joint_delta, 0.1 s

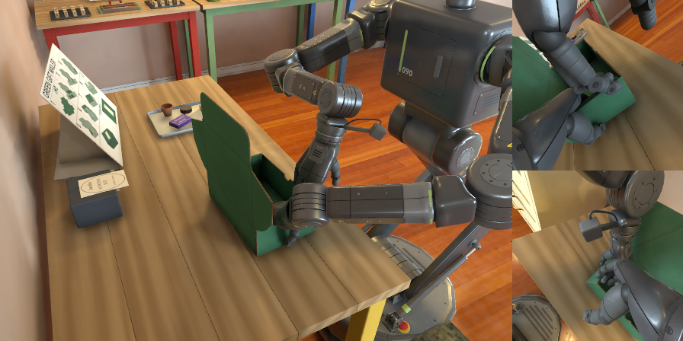R joints 74 5 -79 94 55 -93 65, 405 94 886, -30 -10 -95, 90 31 -31, 65, tips 15 5 125, 21 88 125, 5 83 121, -13 88 122, -27 88 109. L joints 74 33 -89 72 112 -55 -62, 512 105 795, -2 -2 -100, -3 100 -1, 6, tips 16 -38 123, 21 -58 124, 4 -58 124, -13 -60 121, -28 -59 109. Torso joints 278. Base. Camera 855 657 1463, -35 -73 -59, -90 44 -1

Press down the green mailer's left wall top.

R482506489494505504496503t500500500i500500500m499506505r500500500 L494497495492496500497495t500493498i500501500m500500500r500500500l500500500 T499 B500500500
